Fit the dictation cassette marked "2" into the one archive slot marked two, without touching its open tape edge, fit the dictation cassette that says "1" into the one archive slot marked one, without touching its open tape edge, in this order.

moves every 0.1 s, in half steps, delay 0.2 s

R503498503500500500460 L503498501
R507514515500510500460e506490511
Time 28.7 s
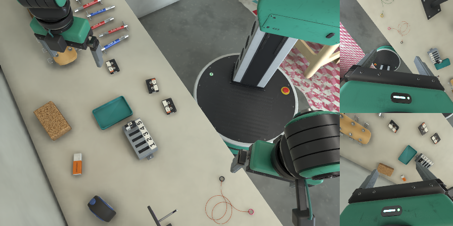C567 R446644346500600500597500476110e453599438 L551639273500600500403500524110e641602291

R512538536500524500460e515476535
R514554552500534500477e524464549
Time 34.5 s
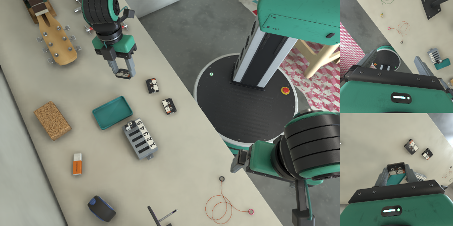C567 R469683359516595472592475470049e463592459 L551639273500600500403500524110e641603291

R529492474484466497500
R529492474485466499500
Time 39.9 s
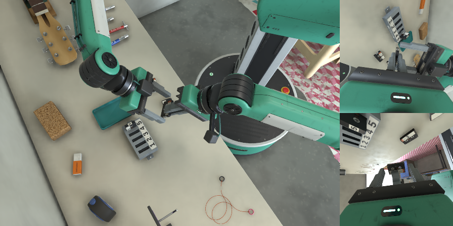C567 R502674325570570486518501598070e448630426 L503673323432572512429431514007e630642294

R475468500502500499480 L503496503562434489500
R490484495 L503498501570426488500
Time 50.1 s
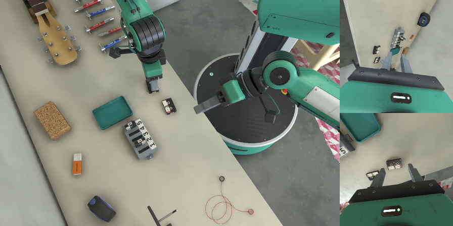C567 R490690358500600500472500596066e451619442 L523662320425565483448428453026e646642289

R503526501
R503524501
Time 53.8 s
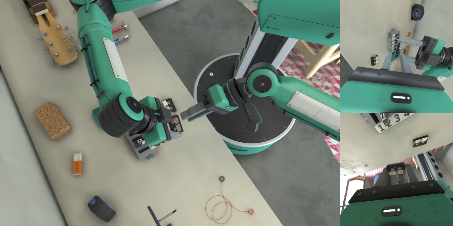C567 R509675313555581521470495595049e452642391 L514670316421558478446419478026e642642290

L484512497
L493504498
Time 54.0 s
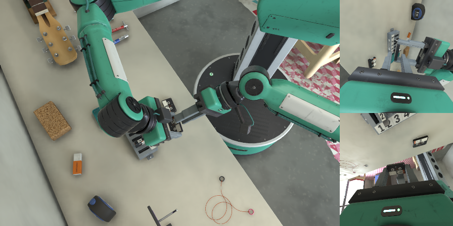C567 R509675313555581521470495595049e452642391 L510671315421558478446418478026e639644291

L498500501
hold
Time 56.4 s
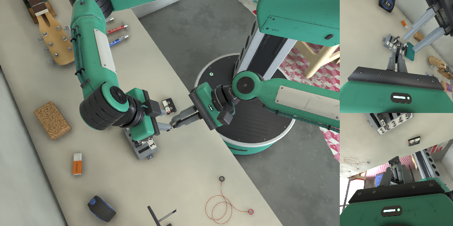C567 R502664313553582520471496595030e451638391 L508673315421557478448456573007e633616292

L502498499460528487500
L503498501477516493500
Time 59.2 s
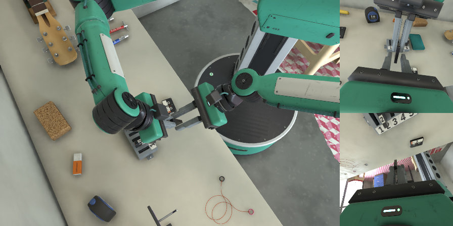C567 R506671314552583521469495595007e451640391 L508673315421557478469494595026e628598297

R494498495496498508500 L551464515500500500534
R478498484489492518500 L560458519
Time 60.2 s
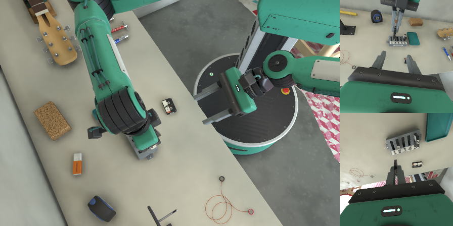C567 R492671304519598510455499589007e452637386 L524662319421557478469494595060e641587296

R489554493489492518500
R497534499494496508500
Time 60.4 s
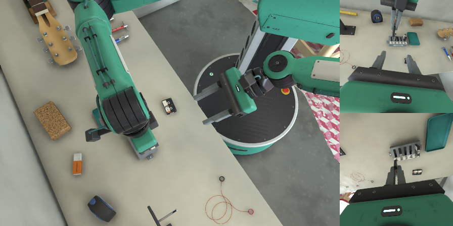C567 R488673302508600505451500587007e452636386 L524662319421557478469494595060e641587296

R500514500
R503502501
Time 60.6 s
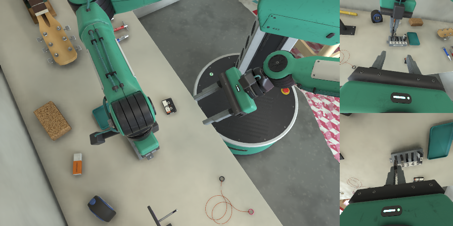C567 R486680301501600501448499585007e452638387 L524662319421557478469494595060e641587296

hold
hold
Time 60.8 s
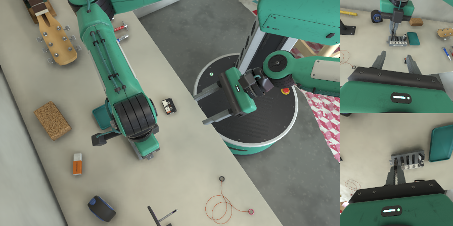C567 R486682301500600500448500585007e452639387 L523662319421557478469494595060e641587296

hold
R501502502
R501508502e499498503
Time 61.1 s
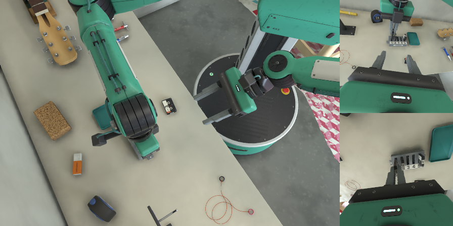C567 R486682301500600500448500585007e452639387 L523662319421557478470494595060e641587296

R501512502
R501510502
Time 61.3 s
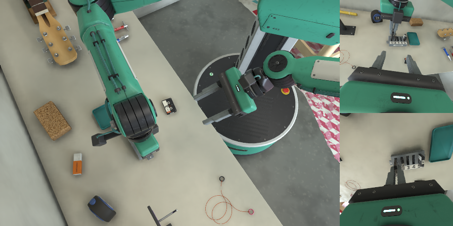C567 R486683301500600500448500585007e452639387 L524662319421557478470494595060e641587296

R503512501
R503514501
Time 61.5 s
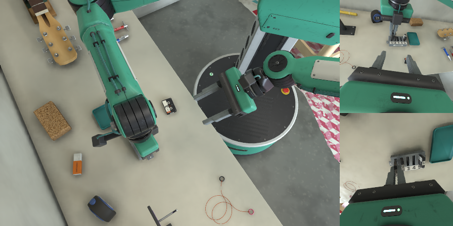C567 R486684301500600500448500585007e452638388 L523662319421557478470494595060e641587296

R503510501
R503502501498500501500
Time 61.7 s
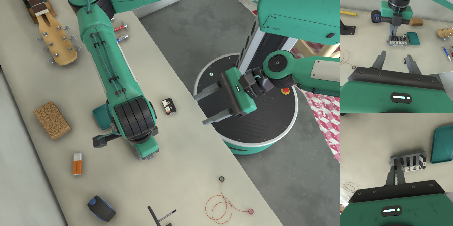C567 R486686301500600500448500585007e452639388 L523662319421557478470494595060e641587296

hold
hold
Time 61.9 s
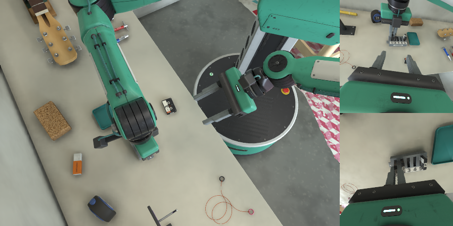C567 R486687301500600500448500585007e452639388 L523662319421557478470494595060e641587296

R501506502
R501512502
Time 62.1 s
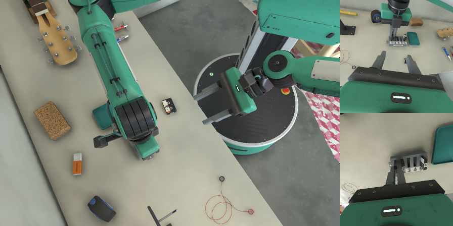C567 R486687301500600500448500585007e452639388 L523662319421557478470494595060e641587296

R503512501
R503508501500500500510
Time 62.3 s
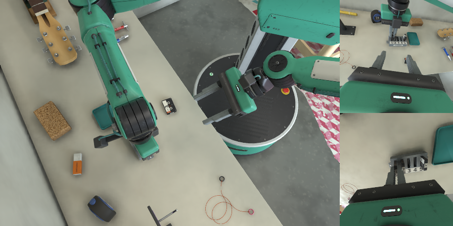C567 R486687301500600500448500585007e452640388 L524662319421557478470494595060e641587296

R503504501500500500503
hold
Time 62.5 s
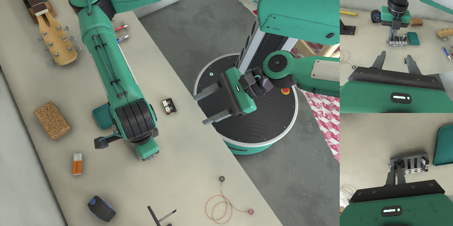C567 R486689301500600500448500585008e452640388 L523662319421557478469494595060e641587296

hold
hold
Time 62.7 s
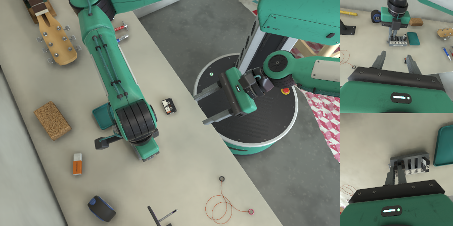C567 R486690301500600500448500585010e452640388 L524662319421557478469494595060e641587296

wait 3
R503480501
R503460501
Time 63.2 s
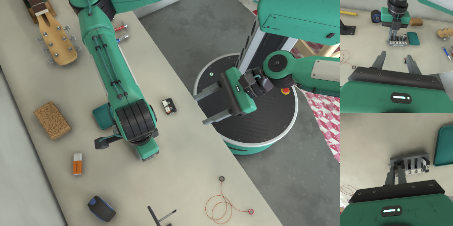C567 R486690301500600500448500585010e452640388 L523662319421557478470494595060e641587296

R503436503
R503420501501500502540
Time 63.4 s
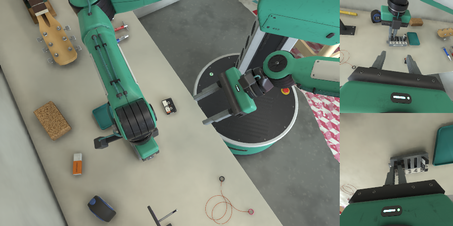C567 R486687301500600500448500585010e452640388 L523662319421557478470494595060e641587296

R503414501501500502540
R503420501500500500540
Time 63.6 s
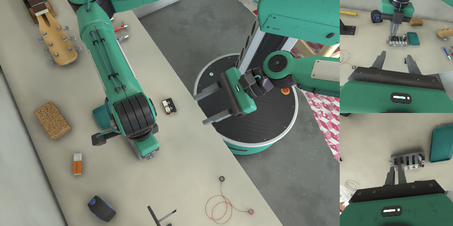C567 R486680301500600500448500585010e452638388 L523662319421557478469494595060e641587296

R503442501500500500521
R503464501
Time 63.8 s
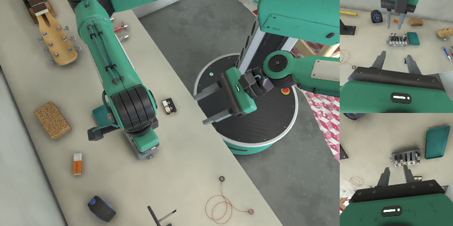C567 R486671301499600500448500585050e452636387 L524662319421557478469494595060e641587296

R503484501
R503494501
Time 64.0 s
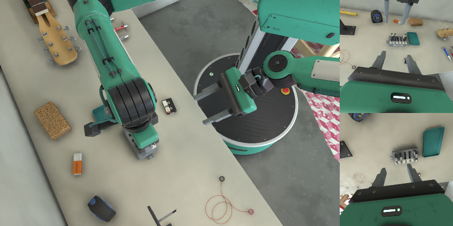C567 R486666301500600500448500585060e452634386 L524662319421557478470494595060e641587296

hold
hold
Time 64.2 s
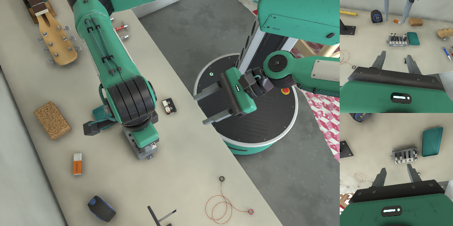C567 R486665301500600500448500585060e452633385 L523662319421557478469494595060e641587296

hold
hold
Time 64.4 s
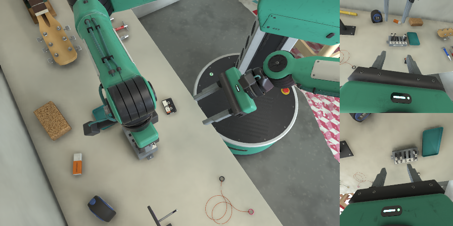C567 R486665301500600500448500585060e452633385 L523662319421557478469494595060e641587296

hold
hold
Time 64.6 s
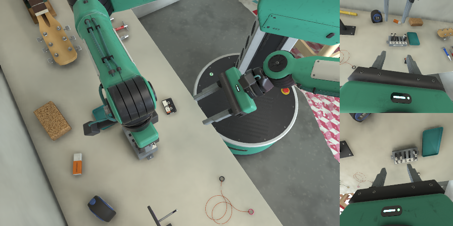C567 R486665301500600500448500585060e452633385 L523662319421557478470494595060e641587296

hold
hold
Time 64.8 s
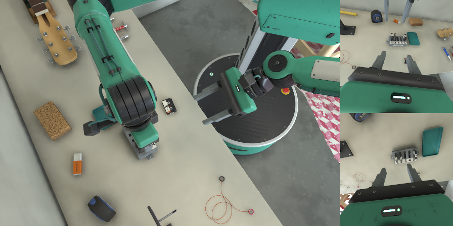C567 R486665301500600500448500585060e452633385 L523662319421557478470494595060e641587296

done
